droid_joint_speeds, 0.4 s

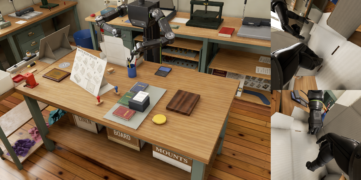R joints 78 30 -97 111 51 -51 42, 462 28 81, 1 1 -100, 63 78 1, 46, tips 13 0 102, 13 81 104, 5 37 63, -8 34 56, -18 33 51. L joints 43 53 -61 102 83 -44 -58, 501 151 25, 32 -6 -94, -7 99 -8, 0, tips 13 -34 103, 17 -44 106, 4 -43 103, -10 -41 101, -22 -40 92. Torso joints 769. Base. Camera 2039 1519 1155, -62 -53 -58, -61 79 -7

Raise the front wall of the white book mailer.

[-0.07, 0.15, 0.11, 0.66, -0.43, -0.11, 0.34, 0.63, -0.002, 0.012, -0.009, -0.001, -0.019, -0.013, 0.000, 0.000, 0.000, 0.001, 0.000, -0.003, 0.000, 0.000, 0.000, 0.00, 0.00, 0.00, 0.00, 0.00, 0.00, 0.00, 1.00, -0.003, 0.002, 0.002, 0.000, 0.000, 0.000, 0.000, 0.000, 0.000, 0.000, 0.002, -0.001, 0.000, 0.000, 0.000, -0.001, 0.000, 0.000, 0.000]
